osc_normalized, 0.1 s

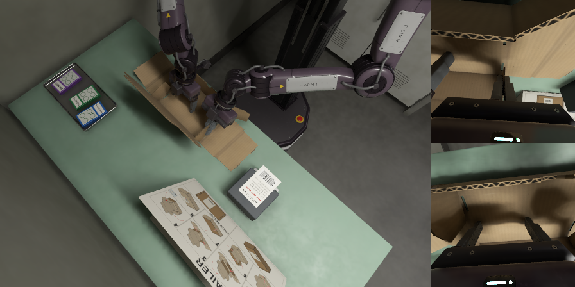R 499 -113 16, 19 0 -98, 1 100 0, 90. L 525 44 43, 56 -1 -83, 1 100 0, 3. Base. Camera 760 313 902, -24 -24 -94, -72 70 1

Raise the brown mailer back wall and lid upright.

[-0.002, 0.001, 0.001, 0.000, 0.000, 0.000, -0.64, -0.010, -0.006, -0.019, 0.001, -0.023, 0.005, 0.92, 0.000, 0.000, 0.000]
